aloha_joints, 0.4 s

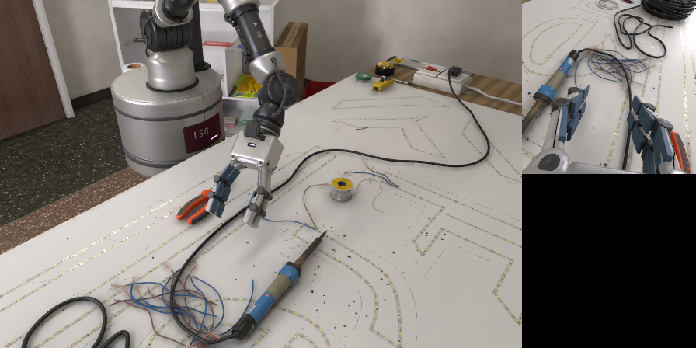R joints 12 49 91 -79 44 -49, 599 -303 84, 20 -75 -63, -98 -20 -8, 71. Torso joints 36. Camera 1053 -728 585, -56 62 -56, 74 67 -1
[0.212, 0.854, 1.592, -1.380, 0.774, -0.852, 0.59, 0.036]

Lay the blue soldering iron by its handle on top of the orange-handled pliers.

[0.209, 1.069, 1.165, -1.292, 0.807, -1.030, 0.59, 0.036]
